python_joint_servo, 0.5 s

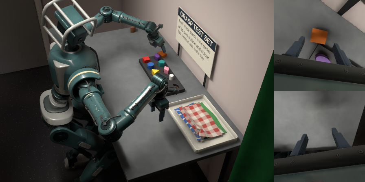R joints 97 88 -72 110 101 -113 15, 336 -438 164, -1 2 -100, 17 -99 -2, 65. L joints 102 32 -105 80 78 -74 71, 626 212 75, 41 15 -90, 35 -94 0, 76. Torso joints 265. Base. Camera -114 -1416 1247, 25 71 -66, 94 -33 0
right.servo_j([1.694, 1.531, -1.255, 1.922, 1.762, -1.978, 0.265])
right.gripper.move(0.065)
left.servo_j([1.784, 0.564, -1.839, 1.389, 1.353, -1.284, 1.237])
left.gripper.move(0.076)
torso.move(0.265)
base.move(0.000, 0.000, 0.000)

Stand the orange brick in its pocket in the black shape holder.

left.servo_j([1.731, 0.544, -1.875, 1.324, 1.345, -1.208, 1.209])
left.gripper.move(0.071)
